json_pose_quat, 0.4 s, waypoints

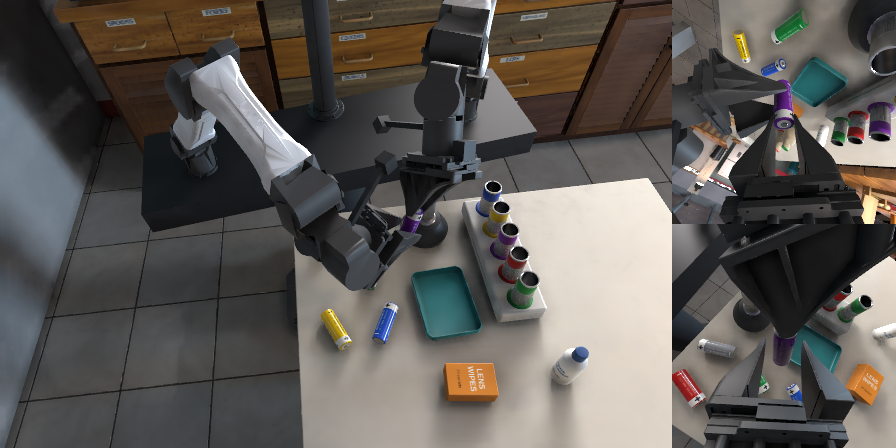R 415 46 148, -18 67 -72, 93 36 11, 45. L 400 65 179, 59 -19 -79, -34 83 -45, 24. Camera 836 -123 768, -59 8 -80, 22 97 -7
{"right": {"position": [0.415, 0.046, 0.148], "rotation": [0.278, -0.506, -0.776, -0.253], "gripper": 0.045}, "left": {"position": [0.400, 0.065, 0.179], "rotation": [0.275, -0.238, 0.915, -0.173], "gripper": 0.024}}

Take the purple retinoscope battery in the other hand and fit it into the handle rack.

{"right": {"position": [0.415, 0.040, 0.150], "rotation": [0.267, -0.509, -0.779, -0.249], "gripper": 0.060}, "left": {"position": [0.396, 0.071, 0.181], "rotation": [0.272, -0.229, 0.922, -0.155], "gripper": 0.019}}
